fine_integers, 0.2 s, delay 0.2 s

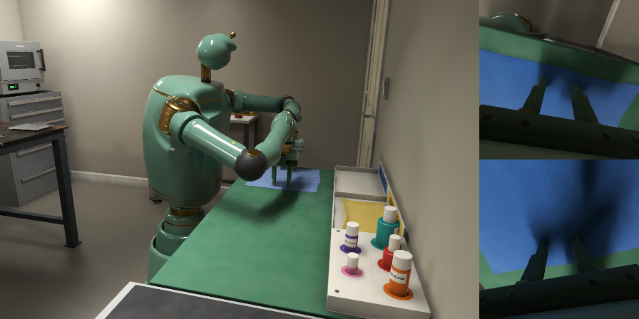R 421 -74 873, 0 -1 -100, 100 1 0, 40. L 418 120 873, 0 0 -100, 100 1 0, 40. Base. Camera 598 -1286 1316, -26 93 -28, 96 27 1
42092,-7444,87338,22113,22283,-114,3987,41835,11974,87344,22056,22364,-38,3977,0,0,0

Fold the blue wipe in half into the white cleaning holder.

42085,-7544,86486,22110,22281,-120,3994,41749,11997,86497,22062,22357,-40,3981,2,16,1
